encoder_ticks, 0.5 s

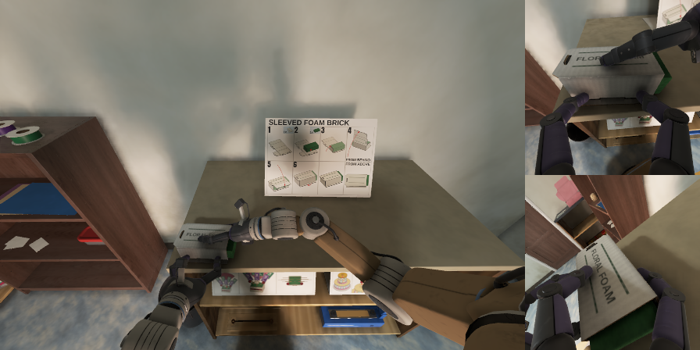R joints 24 14 -27 91 -45 -22 153, 486 -17 47, 49 76 -42, 57 -65 -50, 65, tips 0 -38 146, 0 44 146. L joints 23 17 -78 110 46 -51 103, 425 24 28, 81 -36 -47, -41 -91 0, 71, tips 0 44 147, 0 -44 147. Torso joints 487. Base. Camera 102 -32 549, 73 -29 -62, -36 -93 0
2324,2212,1746,3081,1533,1795,3788,65,0,-38,146,0,44,146,2307,2247,1161,3297,2573,1463,3223,71,0,44,147,0,-44,147,487,0,0,2048

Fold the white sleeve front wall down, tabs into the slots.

2312,2207,1741,3056,1550,1811,3764,54,0,-38,146,0,41,146,2305,2243,1160,3292,2584,1465,3216,71,0,44,146,0,-44,147,486,0,0,2048
